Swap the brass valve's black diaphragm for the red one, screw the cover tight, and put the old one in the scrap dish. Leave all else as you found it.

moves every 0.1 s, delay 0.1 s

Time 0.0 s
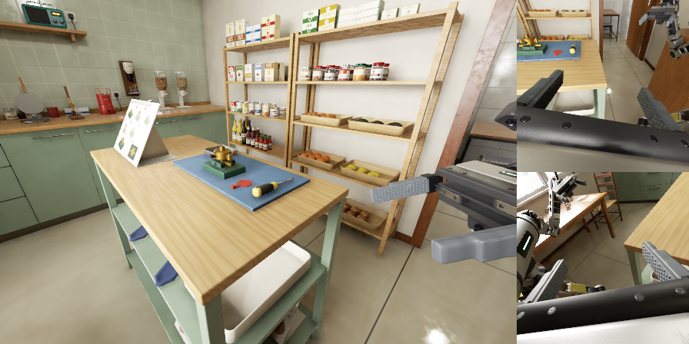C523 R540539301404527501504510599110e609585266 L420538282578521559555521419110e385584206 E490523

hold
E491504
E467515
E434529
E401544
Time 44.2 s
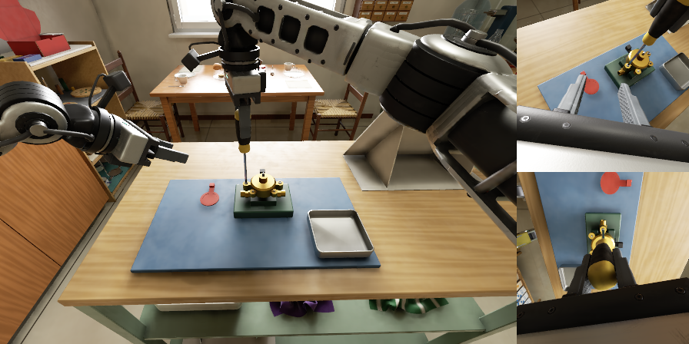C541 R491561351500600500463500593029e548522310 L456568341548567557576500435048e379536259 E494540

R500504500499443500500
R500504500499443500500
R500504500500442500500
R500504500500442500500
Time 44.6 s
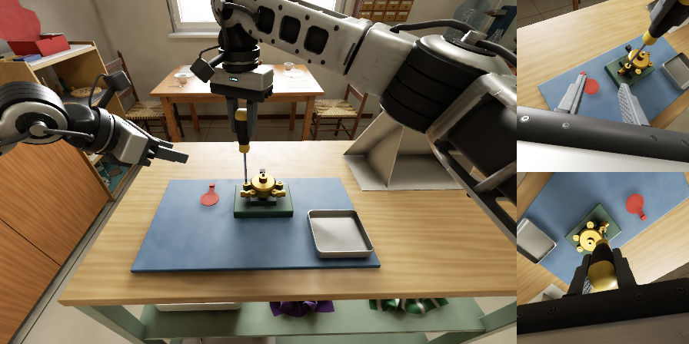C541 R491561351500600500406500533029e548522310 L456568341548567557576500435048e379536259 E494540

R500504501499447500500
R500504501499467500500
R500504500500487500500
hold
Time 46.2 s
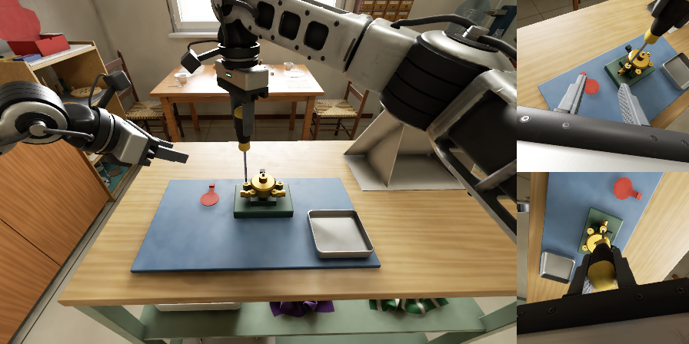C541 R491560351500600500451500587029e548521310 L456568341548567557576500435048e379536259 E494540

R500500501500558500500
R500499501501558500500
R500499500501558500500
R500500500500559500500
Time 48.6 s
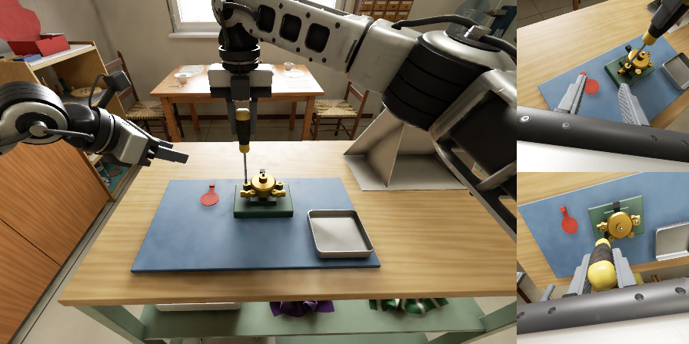C541 R491561351500600500599500515029e548521310 L456568341548567557576500435048e379536259 E494540

R500503500500440500500
R500503500500440500500
R500503500500441500500
R500503500500441500500
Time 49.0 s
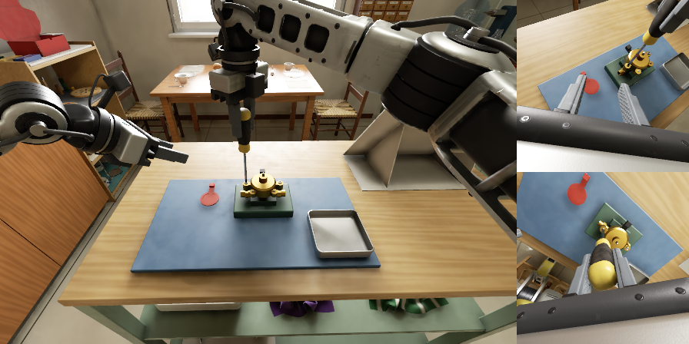C541 R491561351500600500552500586029e548522310 L456568341548567557576500435048e379536259 E494540

R500503500500440500500
R500503500499440500500
R500503501499440500500
R500503500500440500500
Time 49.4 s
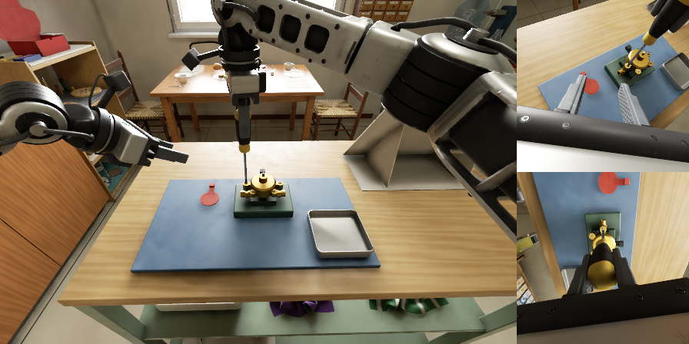C541 R491561351500600500457500590029e548522310 L456568341548567557576500435048e379536259 E494540

R500503500500441500500
R500503500500441500500
R500503500499440500500
R500503500499440500500
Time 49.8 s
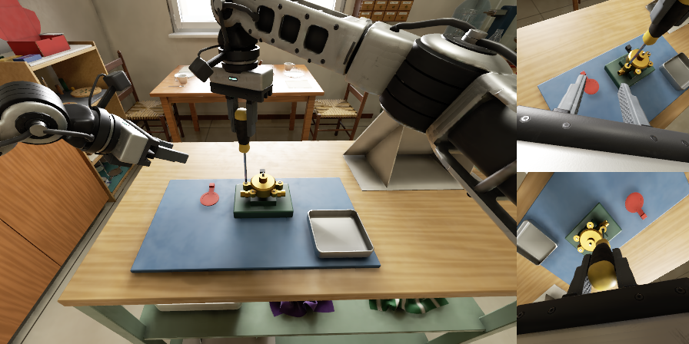C541 R491561351500600500406500535029e548522310 L456568341548567557576500435048e379536259 E494540

R500503500500444500500
R500503500500465500500
R500503501499487500500
hold
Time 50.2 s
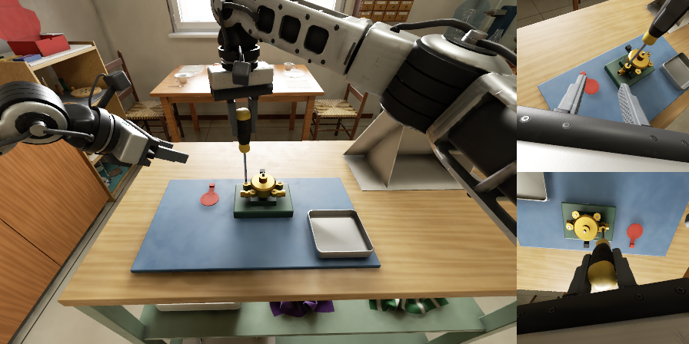C541 R491561351500600500407500463029e548522310 L456568341548567557576500435048e379536259 E494540

R500503500
R500503500500499500500
R500500500
R500497500500503500500
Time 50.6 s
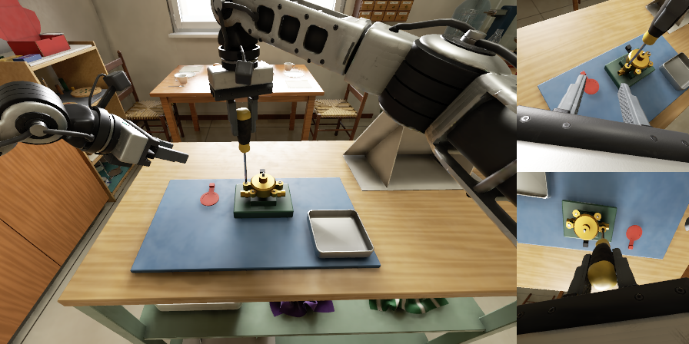C541 R491561351500600500408500462029e548522310 L456568341548567557576500435048e379536259 E494540

R500496500500524500500
R500497500500546500500
R500499500500556500500
R499500500500558500500
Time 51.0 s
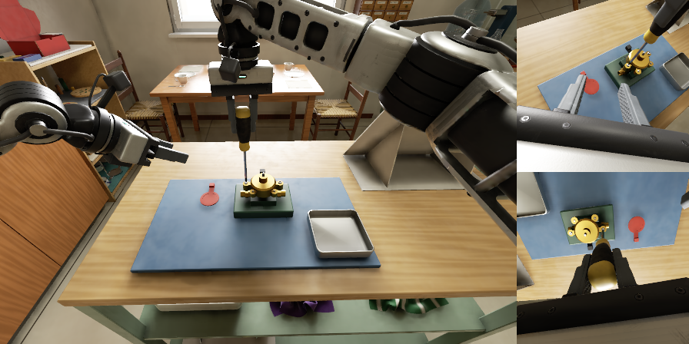C541 R491560351500600500400500496029e548521310 L456568341548567557576500435048e379536259 E494540

R500500500500558500500
R500499500500558500500
R500499500500559500500
R499500500500559500500
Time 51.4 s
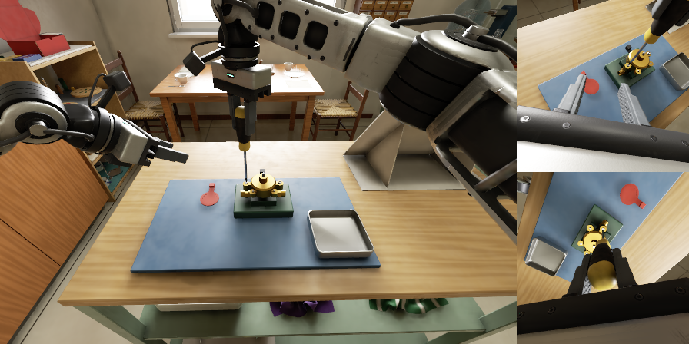C541 R491560351500600499433500574029e548521310 L456568341548567557576500435048e379536259 E494540

R499500500501558500500
R500500500501558500500
R501500500500559501500
R500500500500559501500
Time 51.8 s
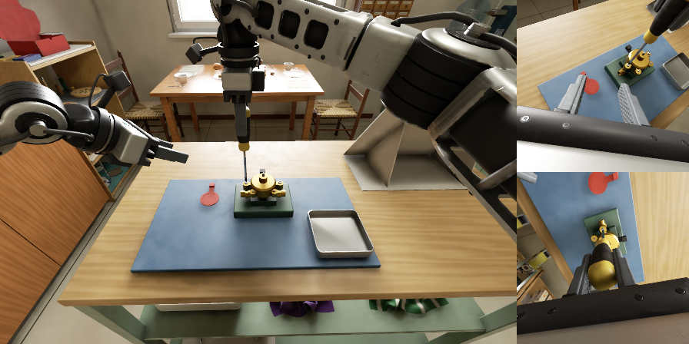C541 R491560351500600500514500599029e548521310 L456568341548567557576500435048e379536259 E494540

R500500500500558500500
R500499500500558500500
R501499501500559500500
R501500501500559500500
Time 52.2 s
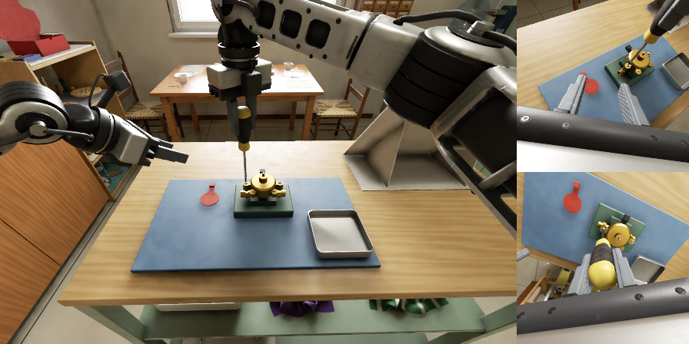C541 R491560351499600501585500552029e548520309 L456568341548567556576500435048e379536259 E494540

R500500500499558500500
R500500500499558500500
R500500500500558500500
R500500499500558500500
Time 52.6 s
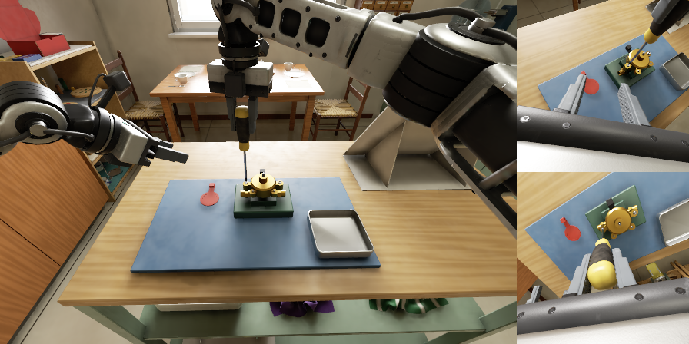C541 R491560351500600500595500468029e548520309 L456568341548567556576500435048e379536259 E494540

R500500499500559500500
R501500500500555500500e500503501
R501503500500534500500
R500506500500508500500
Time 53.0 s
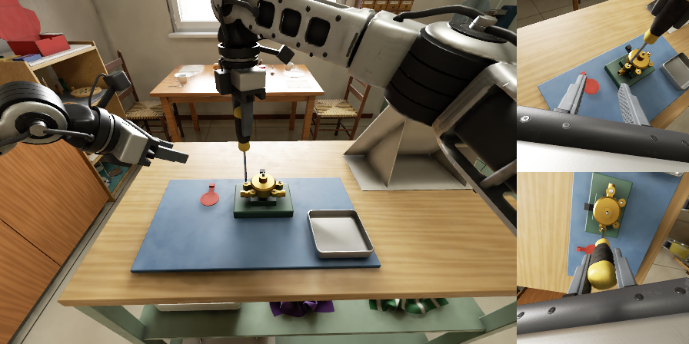C541 R491560351500600500538500407029e548520309 L456568341548567557576500435048e379536259 E494540

R500505500500478500500
R500503500500454500500
R500503501500443500500
R499503501500441500500
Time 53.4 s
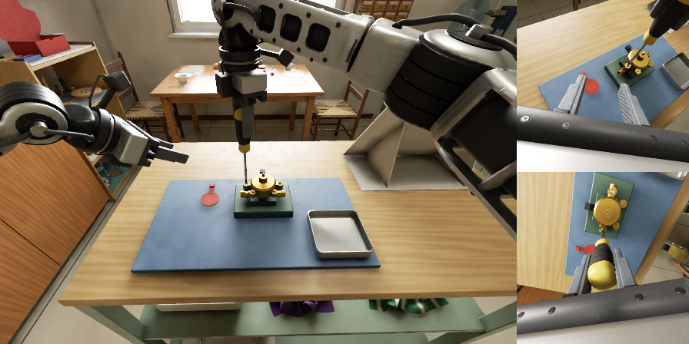C541 R491561351500600501567501426029e549521310 L456568341548567557576500435048e379536259 E494540

R499503500500440499500
R499503500500440500500
R500503500500440500500
R500503500500441500500
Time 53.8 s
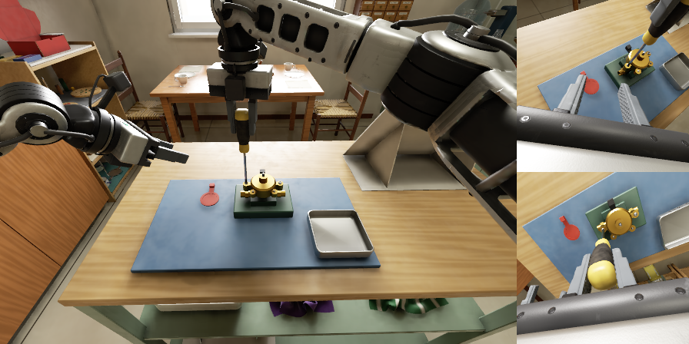C541 R491561351500600501600500493029e548521310 L456568341548567557576500435048e379536259 E494540

R500503500500441500500
R500503500500440500500
R500503500500440500500
R500503500500440500500
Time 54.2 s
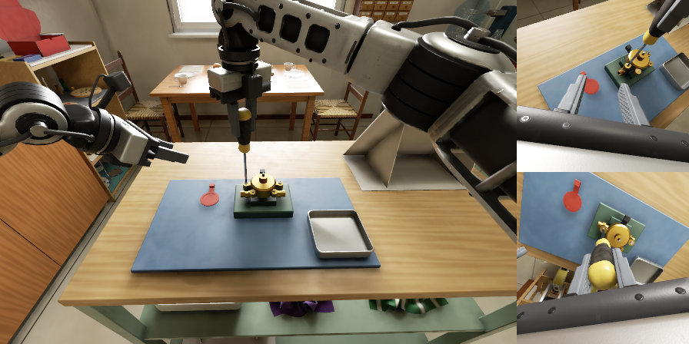C541 R491561351500600501569500572029e549522310 L456568341548567557576500435048e379536259 E494540

R500503500500441500500
R500503500500441500500
R500503500500440500500
R500503501500440500500
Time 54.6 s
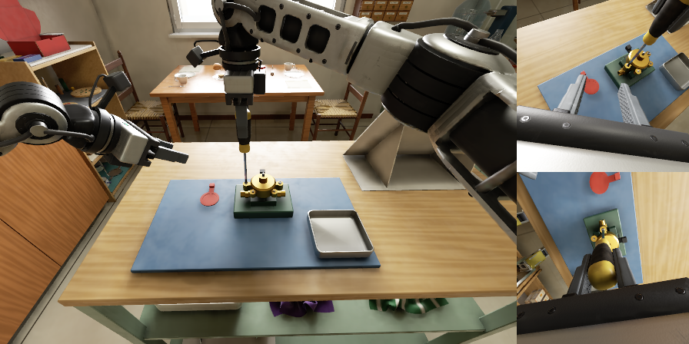C541 R491561351499600500478500598029e549522310 L456568341548567557576500435048e379536259 E494540

R500503501500440500500
R500503500500440499500
R500503500500441500500
R500503500500441500500
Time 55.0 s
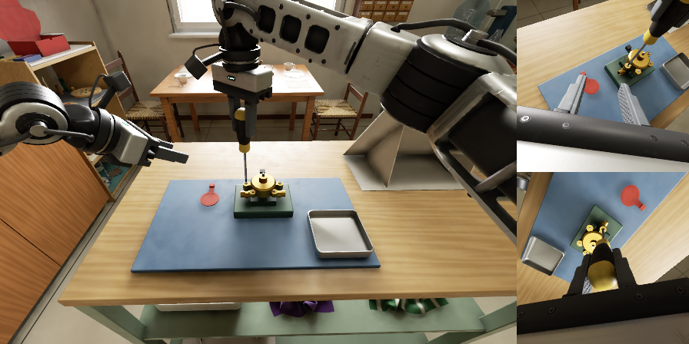C541 R491561351500600500411500545029e548522310 L456568341548567557576500435048e379536259 E494540

R500503501500440500500
R500503501500444500500
R500503500500465500500
R500503500500487500500
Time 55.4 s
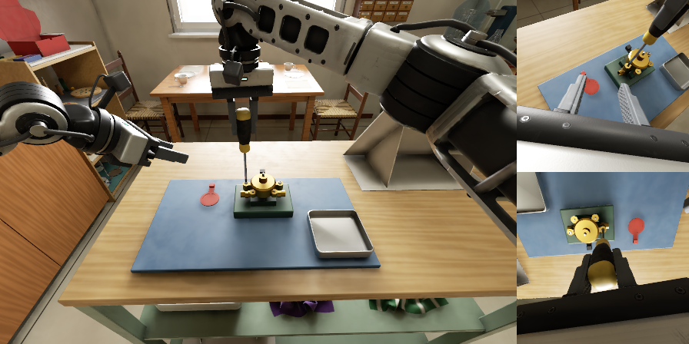C541 R491561351500600500404500472029e548522310 L456568341548567557576500435048e379536259 E494540

hold
hold
R499500500
R499497500500503500500
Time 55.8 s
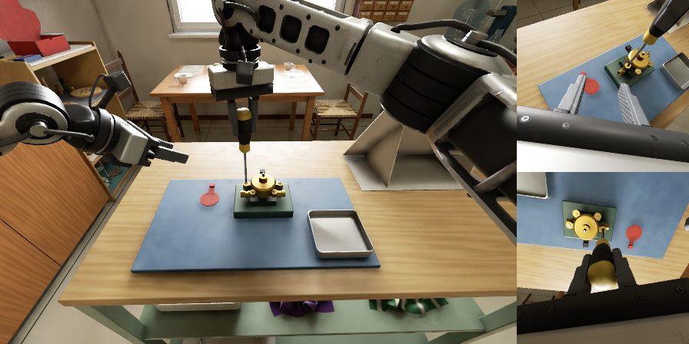C541 R491561351500600500407500462029e548522310 L456568341548567557576500435048e379536259 E494540

R500496500500523500500
R500497500500546500500
R500499500500557500500
R499500500500558500500
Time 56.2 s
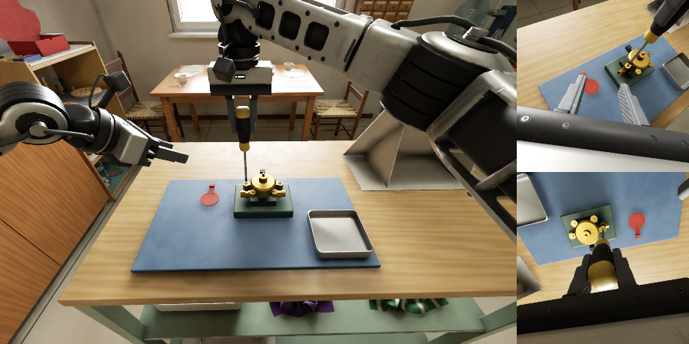C541 R491560351500600500402500518029e548521310 L456568341548567557576500435048e379536259 E494540

R500500500500558500500
R500499500500558500500
R500499500500558501500
R499500500500559501500
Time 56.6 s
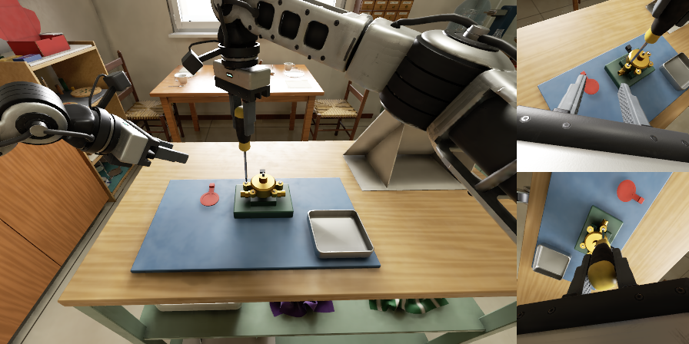C541 R491560351500600500441500581029e548521310 L456568341548567557576500435048e379536259 E494540

R500500500500559500500
R500500501500558500500
R500500501500558500500
R500500500500559500500
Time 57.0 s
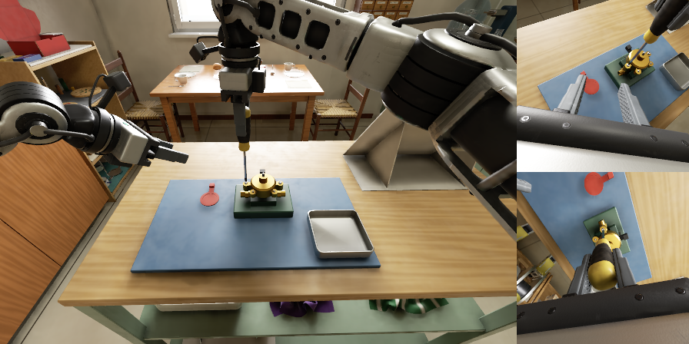C541 R491560351499600500525500597029e548521310 L456568341548567557576500435048e379536259 E494540

R500499500500559500500
R500499500500558500500
R501500500500558500500
R501500500500558500500
